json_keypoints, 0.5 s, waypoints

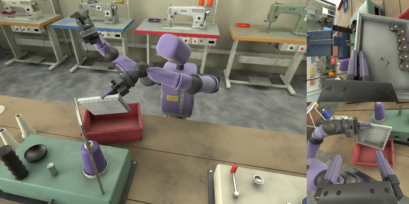R 224 -369 366, 71 59 -39, 53 -81 -25, 68. L 419 -264 250, 59 -69 -41, -46 13 -88, 3. Camera 963 34 683, -78 -15 -61, -19 98 0
{"right": {"points": [138.6, -439.1, 412.4, 200.4, -333.1, 376.6, 247.3, -404.3, 354.9]}, "left": {"points": [348.1, -181.0, 299.2, 413.6, -262.7, 239.6, 424.3, -265.9, 260.3]}}

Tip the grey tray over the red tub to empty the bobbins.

{"right": {"points": [138.5, -439.1, 412.3, 200.2, -333.1, 376.5, 247.2, -404.3, 354.9]}, "left": {"points": [318.1, -185.5, 292.1, 379.0, -279.6, 248.1, 379.7, -285.9, 267.1]}}
